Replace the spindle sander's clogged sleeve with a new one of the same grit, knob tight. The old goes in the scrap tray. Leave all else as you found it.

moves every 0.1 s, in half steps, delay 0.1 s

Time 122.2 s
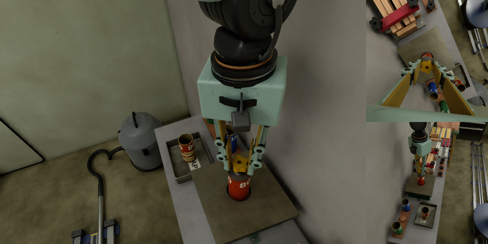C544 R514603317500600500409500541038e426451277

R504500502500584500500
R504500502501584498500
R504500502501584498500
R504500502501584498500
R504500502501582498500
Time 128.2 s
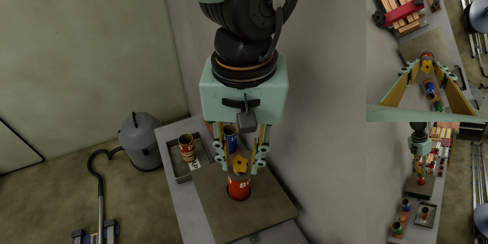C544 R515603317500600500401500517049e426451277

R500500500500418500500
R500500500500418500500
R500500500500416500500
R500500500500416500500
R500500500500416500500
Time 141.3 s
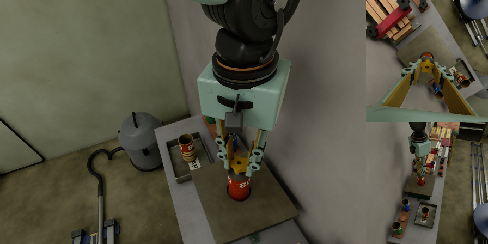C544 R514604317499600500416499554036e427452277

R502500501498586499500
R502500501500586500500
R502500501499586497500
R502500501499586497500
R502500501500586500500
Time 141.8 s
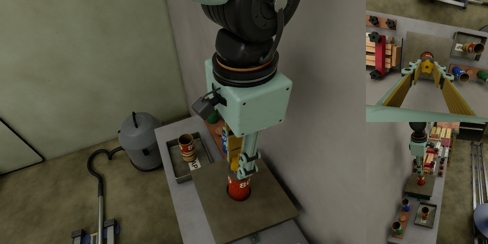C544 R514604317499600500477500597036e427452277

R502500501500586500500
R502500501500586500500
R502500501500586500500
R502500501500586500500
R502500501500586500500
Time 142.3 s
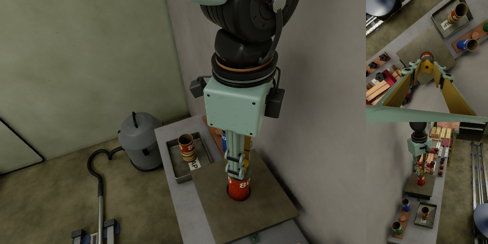C544 R514604317500600500552500585036e427451277

R502500501500584500500
R502500501500584500500
R502500501500586500500
R502500501500586500500
R502500501500586500500
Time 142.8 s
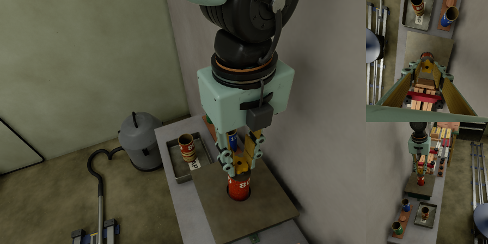C544 R514604317500600500597500525036e427451277

R502500501500584500500
R502500501500584500500
R502500501500586500500
R502500501500586500500
R502500501500576500500
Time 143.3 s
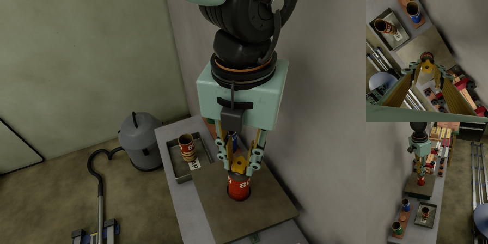C544 R515604317500600500587500450036e426451277

R502500501500562500500
R502500501500540500500
R502500501500518500500
hold
hold
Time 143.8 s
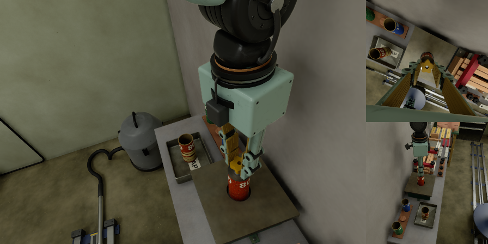C544 R515604317500600500555500416036e426451277

R502500501500500500512
hold
hold
hold
R500500500500492500500
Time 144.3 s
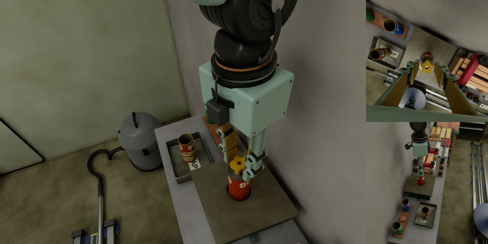C544 R515604317500600500555500416049e426451277

R500500500500474500500
R500500500500452500500
R500500500500434500500
R500500500500422500500
R500500500500418500500
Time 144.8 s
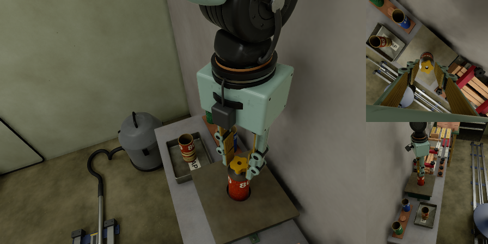C544 R515604317500600500578500437049e427451277

R500500500500418500500
R500500500500418500500
R500500500500416500500
R500500500500414500500
R501500498500416500500
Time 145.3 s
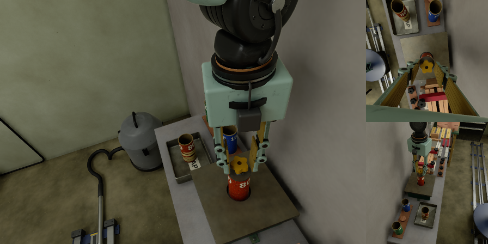C544 R515604317500600500600500508049e427451277

R501500498500416500500
R500500500500414500500
R499500502500414500500
R500500500500414500500
R500500500500414500500
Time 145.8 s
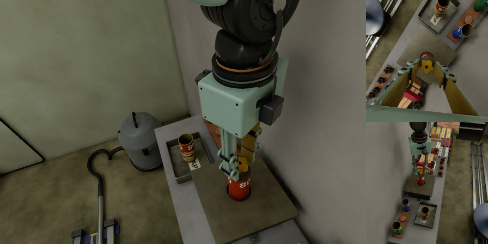C544 R515604317500600500565500576049e427451277

R500500500500414500500
R500500500498416499500
R500500500498414499500
R500500500500414500500
R500500500500422500500
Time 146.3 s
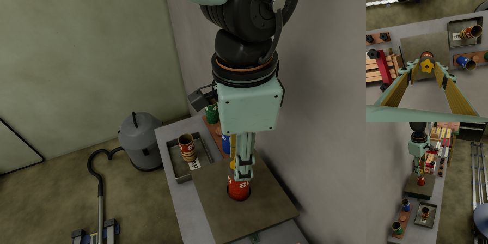C544 R515604317500600500493500600049e427451277

R500500500500434500500
R500500500500456500500
R500500500500480500500
hold
hold
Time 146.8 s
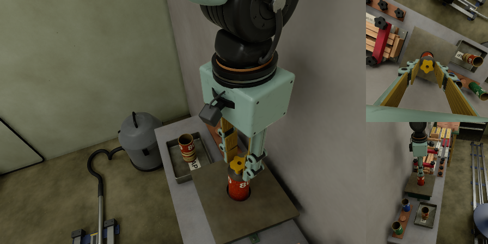C544 R515604317500600500446500584049e427452277

R500500500500500500479
hold
hold
hold
hold
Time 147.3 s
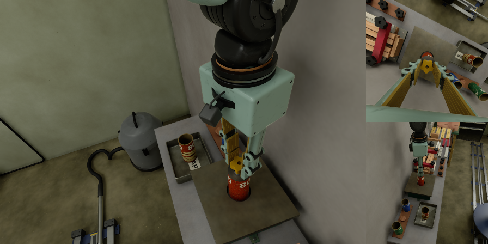C544 R515604317500600500446500584037e427451277

hold
R500500500500512500500
R500500500500534500500
R500500500500556500500
R500500500500572500500
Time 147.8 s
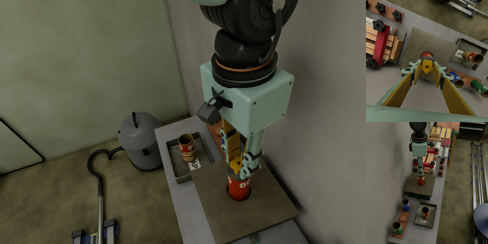C544 R515604317500600500455500589036e427451277

R500500500500582500500
R500500500500586500500
R500500500500586500500
R500500500500584500500
R500500500500584500500
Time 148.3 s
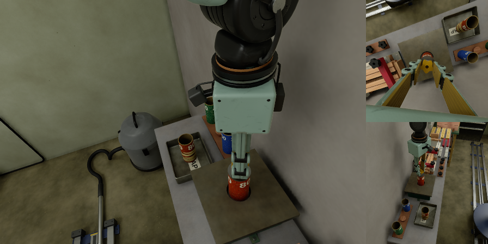C544 R515604317500600500526500597036e427451277

R500500500500586500500
R499500502500586500500
R501500503500586500500
R501500503500580500500
R502500501500568500500
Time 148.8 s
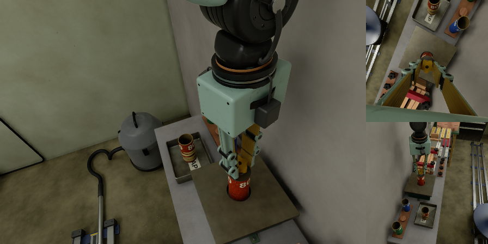C544 R515604317500600500586500551036e427451277

R502500501500548500500
hold
R501500503500510500500
hold
hold
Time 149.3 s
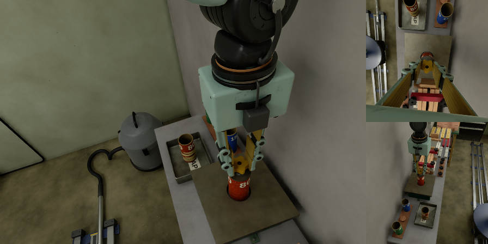C544 R515604317500600500598500521036e427451277

R501500503500514500500
R502500501500524500500
R502500501500534500500
R502500501500542500500
R501500503500540500500
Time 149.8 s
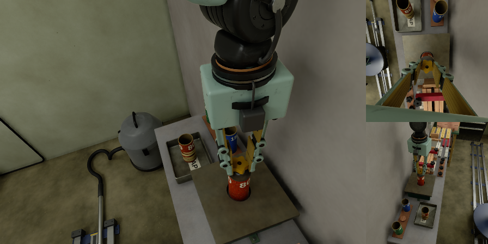C544 R514604317500600500600500506036e427452277

R501500503501532498500
R502500501501522498500
R502500501502512501500
hold
hold
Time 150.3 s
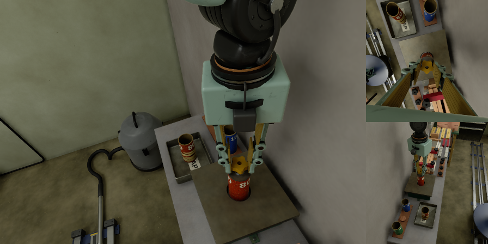C544 R514604317500600500599500490037e426451277

R503500499500514500500
R503500499500526500500
R502500501500538500500
R502498501501546498500
R502498501501542498500
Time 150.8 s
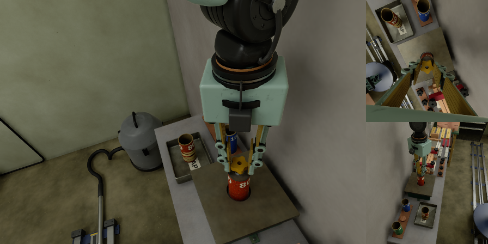C544 R515604317500600500596500473038e427452277

R501498498500532500500
R501498498500518500500
R503498499500508500500
R502498501
hold
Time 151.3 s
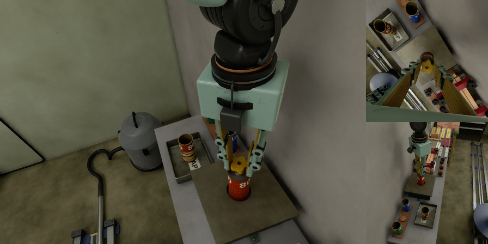C544 R514604317500600500590500455037e427451277

R502498501500502500518
hold
hold
hold
hold
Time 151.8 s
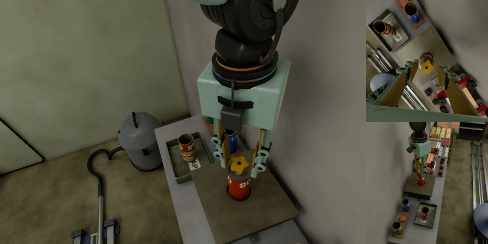C544 R515604317500600500589500455056e427452277

hold
R500486500
R498466499500500500503
R495434497500498500500
R488414493500496500518
R471410487500492500500
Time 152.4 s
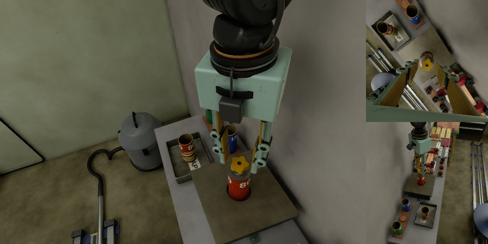C544 R514597317500600500589500455059e424448276

R457418479500488500512
R458442480499488502500
R472464485499490502500
R488488493498494504500
R495496497
